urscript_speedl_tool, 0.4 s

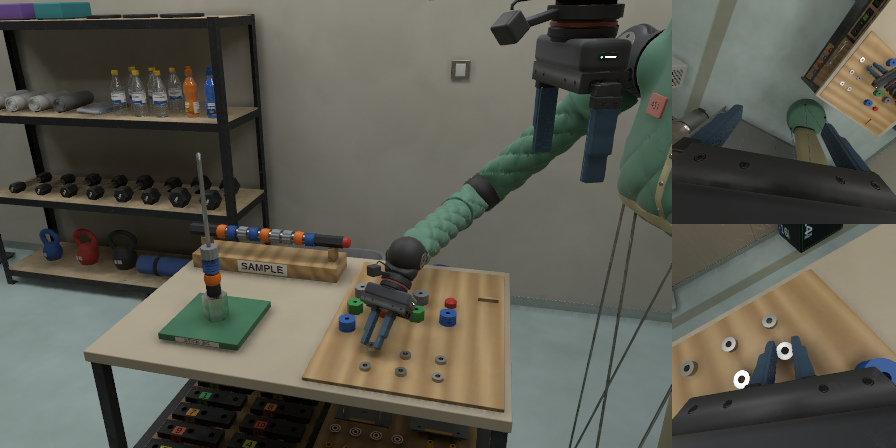R 63 686 1028, -41 71 -58, -81 0 58, 21. L 245 160 589, 0 100 0, -7 0 100, 110. Base. Camera 1503, -1 37 93, 100 2 0

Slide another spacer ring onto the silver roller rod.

speedl(in_tool([0.127, 0.100, -0.119, 0.00, 0.00, 0.00]), a=5) # right
rq_move(227) # right
speedl(in_tool([0.000, 0.000, 0.000, 0.00, 0.00, 0.00]), a=5) # left
rq_move(0) # left
set_base([0.000, 0.000, 0.000])
